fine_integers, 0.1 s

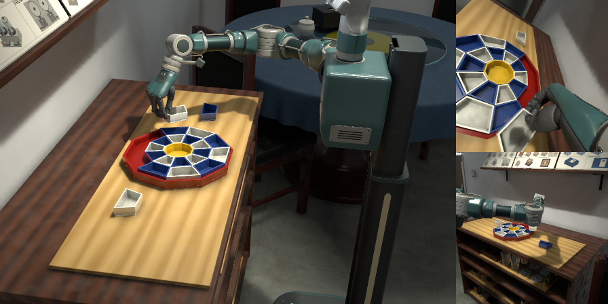R 592 -176 108, -4 -9 -100, 48 87 -10, 0, tips 15 40 124, 23 54 125, 6 53 125, -10 42 56, -22 41 51. Base. Camera 168 1489 944, 11 -86 -49, -99 -15 3
59217,-17628,10835,-7739,-30224,1519,0,1512,3953,12414,2334,5355,12498,600,5293,12495,-1045,4213,5643,-2187,4115,5121,0,0,0

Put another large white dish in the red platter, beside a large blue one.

61493,-12957,10557,-6278,-30560,1711,0,1716,5973,11630,2134,4425,12125,536,4392,12053,-1067,4234,5630,-2113,4040,5169,6,4,-1
